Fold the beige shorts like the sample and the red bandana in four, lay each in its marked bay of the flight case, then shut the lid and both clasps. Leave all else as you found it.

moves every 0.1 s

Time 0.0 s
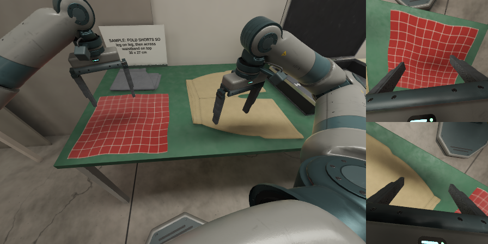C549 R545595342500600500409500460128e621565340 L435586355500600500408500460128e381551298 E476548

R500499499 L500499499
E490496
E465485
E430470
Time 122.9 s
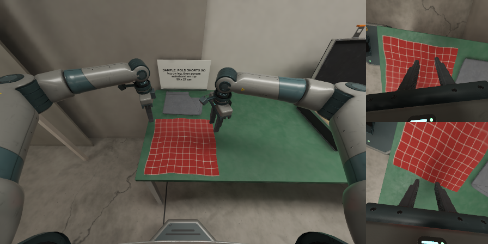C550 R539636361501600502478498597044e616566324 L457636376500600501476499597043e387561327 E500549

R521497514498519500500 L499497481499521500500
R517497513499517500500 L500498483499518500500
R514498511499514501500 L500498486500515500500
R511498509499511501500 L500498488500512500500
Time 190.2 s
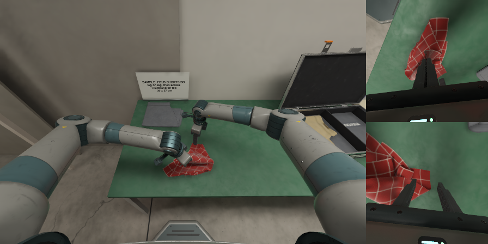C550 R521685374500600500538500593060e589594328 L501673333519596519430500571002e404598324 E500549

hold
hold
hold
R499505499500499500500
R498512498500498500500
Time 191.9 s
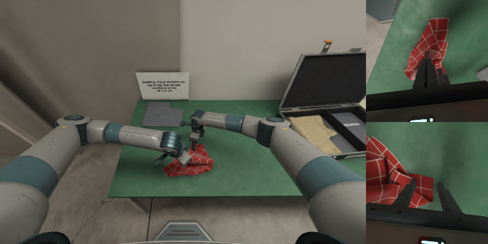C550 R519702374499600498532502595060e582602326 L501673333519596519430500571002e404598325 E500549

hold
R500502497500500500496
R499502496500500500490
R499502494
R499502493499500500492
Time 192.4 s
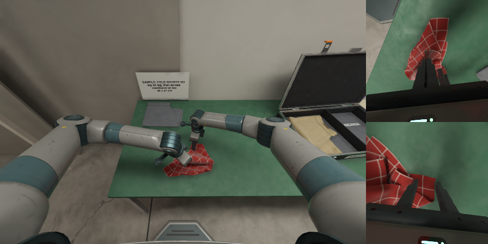C550 R519702373499600498532502595050e582602326 L501673333519596519430500571002e404598325 E500549

R499502493
R499502494499500500497
R498502493
R498502493500500500494
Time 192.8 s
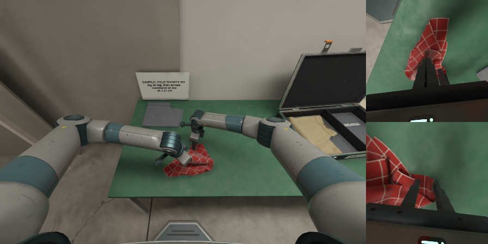C550 R519701372499600498532502595039e583602326 L501673333519596519430500571002e404598325 E500549

R498502492
R499502493499500500495
R500502493
R500502494499500500495
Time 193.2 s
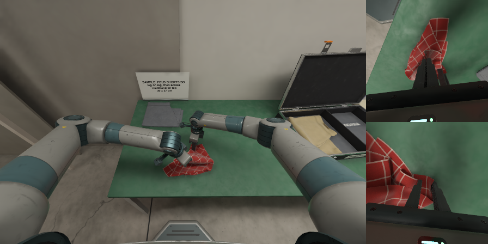C550 R518701371499600497532503595028e583603326 L501673333519596519430500571002e404598325 E500549

R499502494499500500500
R499502494
hold
hold
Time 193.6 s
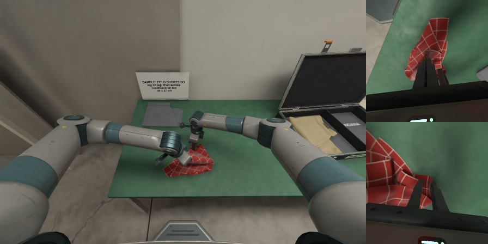C550 R518701370499600497532503595023e583603325 L501673333519596519430500571002e404598325 E500549

hold
R500502496499500500503
hold
hold
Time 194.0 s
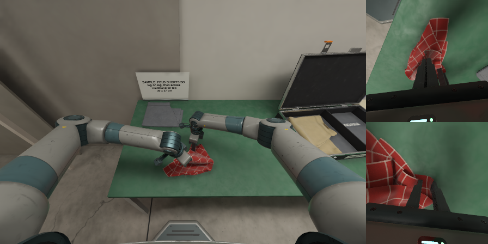C550 R518701369499600497532503595026e583603325 L501673333519596519430500571002e404598325 E500549

R501502498499500500497
hold
R501502498500500500496
hold
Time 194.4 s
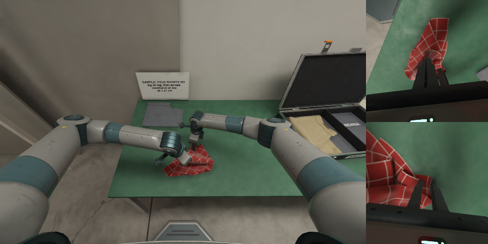C550 R518701370499600497532503595022e583603325 L501673333519596519430500571002e404598325 E500549

R500502497500500500503
hold
hold
hold
R500502497499500500492
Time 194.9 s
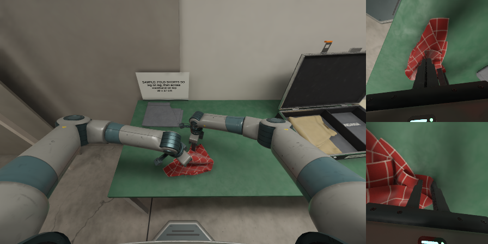C550 R518702369499600497532503595025e583603325 L501673333519596519430500571002e404598325 E500549

R500502496499500501490
R500502495498500501500
R500502495498500501497
hold
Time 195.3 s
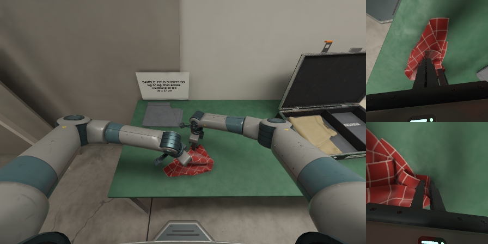C550 R518701369498600496531505595014e583603325 L501673333519596519430500571002e404598324 E500549

R500502495499500500495
hold
R500502496500500500496
hold
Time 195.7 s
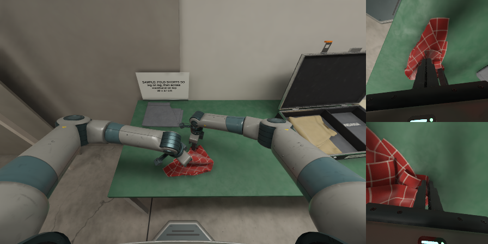C550 R517701368498600495531505595007e583603325 L501673333519596519430500571002e404598325 E500549

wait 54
R501502498 L500499499
R501499498 L500498499
R501494498 L500496498500499500500
R501488499 L500493498
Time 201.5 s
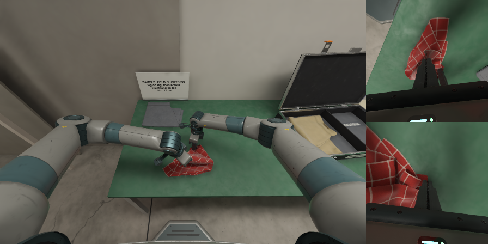C550 R517701368498600495531505595003e584603325 L501673332519596519430500571002e404598325 E500549

R500480500500500500495 L499490496
R500473499500501500500 L498487495499498501500
R498467499500506500500 L497483493498495502500
R497461500501511499500 L496479491497492502500
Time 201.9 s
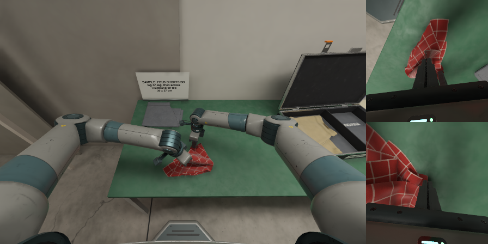C550 R517694368498600495533505594002e586599326 L500669331518597519428500569002e404596325 E500549

R495457502501516499500 L495474489497489503500
R492454503501519498500 L494470486496487503500
R488452505501520499500 L493466484496486503500
R485451506501521499500 L492464482496486503500
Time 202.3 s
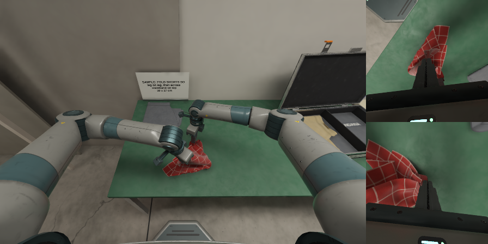C550 R516682369498600497548504588002e588593328 L499662328514598517421500561002e406594327 E500549

R483451507502521499500 L491462482496486503500e507482510
R482451507502521498500 L490461481496486503500e507482510
R482451507502521498500 L490463481495486503500
R482452506501520499500 L491464481495487503500
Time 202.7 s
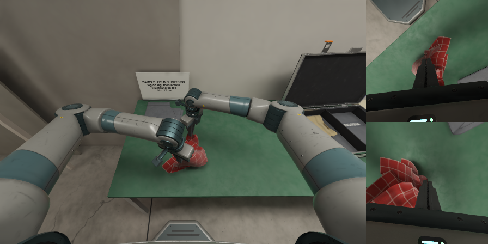C550 R511667371499600499566501575002e585587332 L496650323509599515412500548002e408589330 E500549

R482452506501520499500 L491466481495488503500
R482454506500519499500 L491466481495488502500e505475509
R481454506500519500500 L491467480495489502500e502466511
R480454506500519500500 L491467479495489502500e501464511
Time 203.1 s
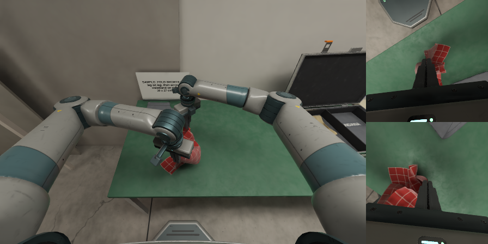C550 R505652374500600500581500559002e580580335 L493639317504599511407500536002e410582333 E500549

R479454506500519500500 L491468479495489502500e501462510
R479455506500519500500 L491468479495489502500e500461509
R478455506500519500500 L491468479495489502500e497463508
R479456506500519500500 L490468480494490501500
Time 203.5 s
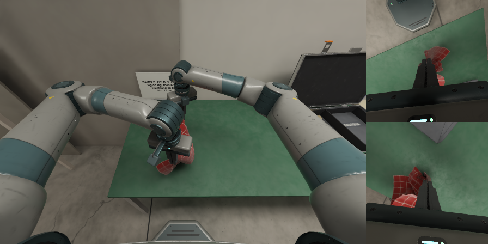C550 R497636376500600500593500538002e574573338 L490628310501600506403500523002e411570336 E500549

R479457506500518500500 L490469480494490501500
R480457506500517500500 L490469481495490501500
R480459505501515500500 L490470482495491501500
R481459504501513500500 L490470483495492501500
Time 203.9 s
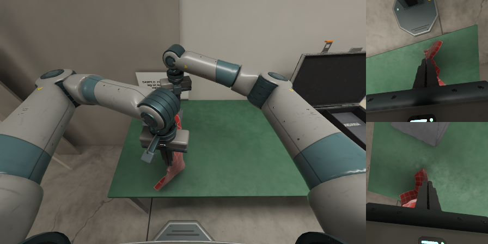C550 R491623379500600500598500520002e566566340 L487618304500600500401500512002e410562337 E500549

R482462503501512500500 L490472484495493501500
R483464503500511500500 L490473485495494501500
R485468503500510500500 L490476486496495501500
R487472502500508500500e483477501 L491479488496495501500
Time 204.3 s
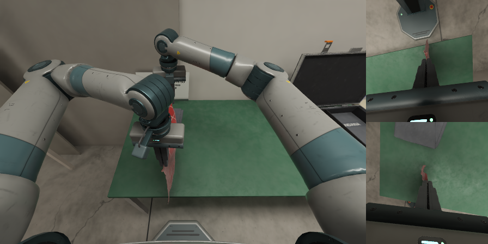C550 R485611380500600500600500507002e560559341 L483609300500600495400500505002e408555337 E500549

R490477502500507500500e485477501 L493483490497496500500
R492481501500505500500e488478501 L495487492497497500500
R495486500500504500500e491485500 L497490494498498500500
R497491500e494491499
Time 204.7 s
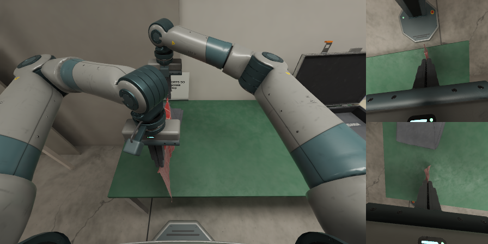C550 R482606381500600500600500501002e556552341 L481605298500600492400500502002e406552336 E500549

L500496498
L501498498500499500500
hold
hold
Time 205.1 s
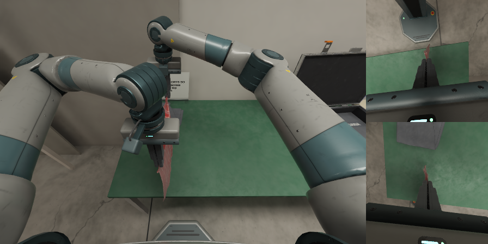C550 R482604381500600500600500500002e556551341 L481604297500600491400500501002e405551336 E500549

hold
hold
hold
R502499498500501500500
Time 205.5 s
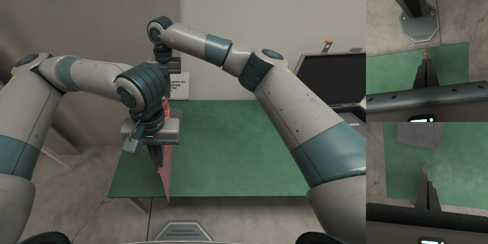C550 R482604381500600500600500500002e556551341 L481604297500600491400500501002e405551336 E500549

hold
hold
hold
hold
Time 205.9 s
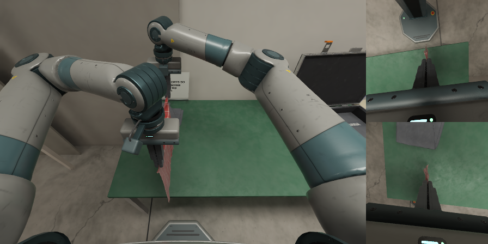C550 R482604381500600500600500499002e556551341 L481604297500600491400500501002e405551336 E500549

hold
hold
hold
hold
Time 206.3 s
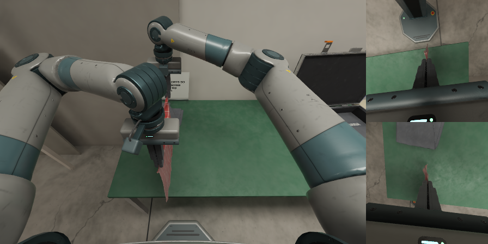C550 R482604381500600500600500499002e556551341 L481604297500600491400500501002e405551336 E500549

hold
hold
hold
hold
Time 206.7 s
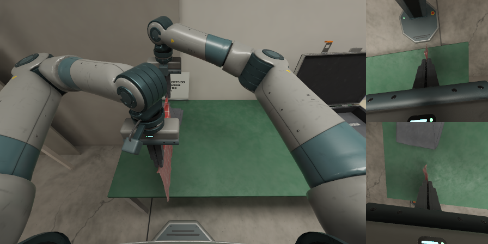C550 R482604381500600500600500499002e556551341 L481604297500600491400500501002e405551336 E500549

hold
hold
hold
hold
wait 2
